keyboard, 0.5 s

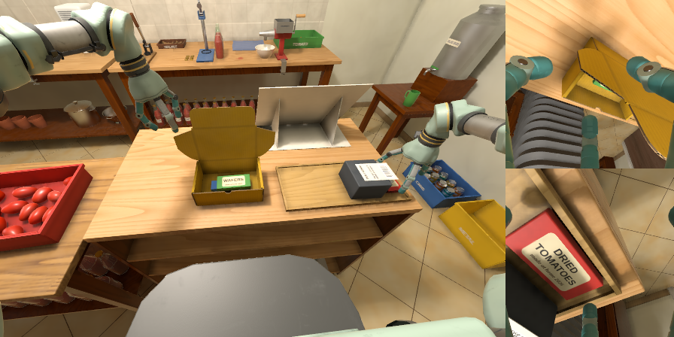R 541 522 457, 0 100 0, 57 0 -82, 142, tips 0 -81 147, 71 41 146, -70 41 146. L -257 330 498, 17 98 1, 35 -7 93, 75, tips 0 45 146, 39 -23 146, -39 -23 146. Base. Camera 1414, 0 73 68, 100 0 0

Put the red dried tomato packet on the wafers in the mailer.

R> a1 f15 w1 L> x1
